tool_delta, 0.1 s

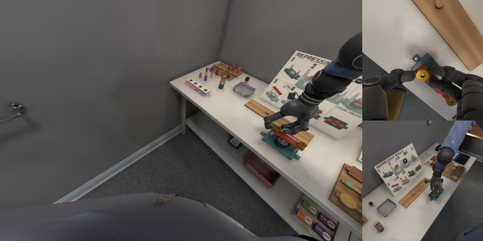R 450 468 327, 0 100 0, 98 0 -19, 30, tips 0 -27 158, 15 26 160, -15 25 160. Base. Camera 544, 0 77 63, 100 1 0

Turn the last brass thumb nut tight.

R500500500499500450499t500500501i500500500m500500500 B500500500
